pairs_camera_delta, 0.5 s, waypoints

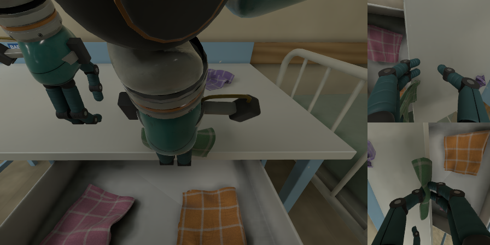R -10 31 270, 2 40 92, 1 92 -40, 0, tips 0 -10 147, 12 5 147, -12 4 147. L -176 -34 326, 0 54 84, 0 -84 54, 35, tips 0 27 146, 12 -25 147, -12 -25 146. Base. Head 0 34. Camera 1057, 0 -83 -56

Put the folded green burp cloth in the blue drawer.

R: position x=-29 y=+7 z=+5 rotation rx=-0.4 ry=+0.0 rz=+0.0 thumb thumb_x=+0 thumb_y=+19 thumb_z=-9 index index_x=+0 index_y=-12 index_z=-6 middle middle_x=+0 middle_y=-14 middle_z=-6 | L: position x=+0 y=+0 z=+0 grip=+1 thumb thumb_x=+0 thumb_y=-1 thumb_z=+0 index index_x=+0 index_y=+1 index_z=+0 middle middle_x=+0 middle_y=+0 middle_z=+0
